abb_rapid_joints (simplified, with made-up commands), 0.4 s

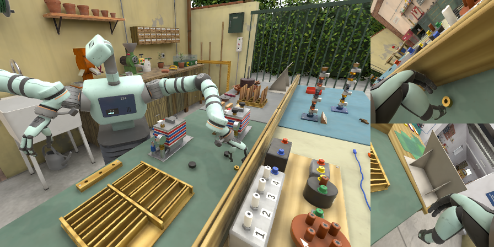R joints 138 77 -108 123 -137 115 -113, 495 -262 206, -5 -14 -99, 77 -64 5, 38, tips 12 14 104, 20 64 105, 5 65 105. L joints 107 72 -112 77 -130 79 -102, 638 463 50, 1 0 -100, -42 -91 0, 36, tips 13 -15 104, 20 -63 106, 5 -63 105. Torso joints 150. Base. Camera 1145 48 537, -85 30 -44, 34 94 -3
T_ROB_R: MoveAbsJ [138.3,76.8,-108.1,123.3,-136.9,115.1,-113.2], v10, fine, tool0;
T_ROB_R: g_MoveTo 37.8;
T_ROB_R: Set_thumb [12.1,14.0,104.3];
T_ROB_R: Set_index [19.7,64.3,105.5];
T_ROB_R: Set_middle [5.4,64.5,105.1];
T_ROB_L: MoveAbsJ [107.1,72.0,-111.6,76.5,-130.3,79.3,-101.8], v10, fine, tool0;
T_ROB_L: g_MoveTo 36.2;
T_ROB_L: Set_thumb [12.7,-14.7,104.3];
T_ROB_L: Set_index [19.6,-63.5,105.5];
T_ROB_L: Set_middle [5.3,-63.5,105.1];
Set_torso [150.1];
Set_base [0.0,0.0,0.0];

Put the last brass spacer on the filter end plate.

T_ROB_R: g_MoveTo 37.7;
T_ROB_R: Set_thumb [12.2,14.0,104.3];
T_ROB_R: Set_index [20.2,64.9,105.5];
T_ROB_R: Set_middle [4.9,63.9,105.1];
T_ROB_L: MoveAbsJ [102.9,70.1,-111.1,75.4,-131.2,76.0,-97.9], v100, fine, tool0;
T_ROB_L: g_MoveTo 35.5;
T_ROB_L: Set_thumb [12.9,-15.2,104.1];
T_ROB_L: Set_index [19.6,-63.4,105.5];
Set_base [0.1,-0.2,0.0];
